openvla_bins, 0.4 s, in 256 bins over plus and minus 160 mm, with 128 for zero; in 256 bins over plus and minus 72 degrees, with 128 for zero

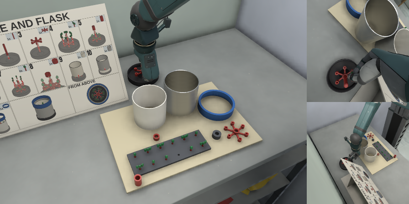R -31 -97 831, -28 11 95, 30 95 -3, 0, tips 21 25 125, 20 40 114, 6 40 63. Base. Camera 573, -1 -70 -72

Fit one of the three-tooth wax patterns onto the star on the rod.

128 133 132 128 128 128 1 128 128 128 128 128 128 128 128 128 128 128 128
